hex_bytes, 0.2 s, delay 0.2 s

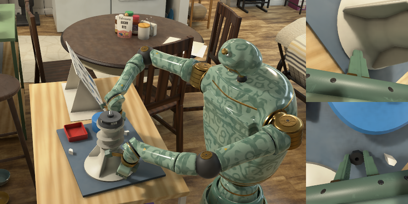R -121 1098 1524, 0 100 0, 54 0 84, 29. L -69 1089 1259, -24 89 38, 31 -30 90, 0. Base. Camera 1126, 3 51 86, 100 -5 0

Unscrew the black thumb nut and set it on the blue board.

7FE7FD7F6800800800D3681A80C7C6800800800FFF800800800
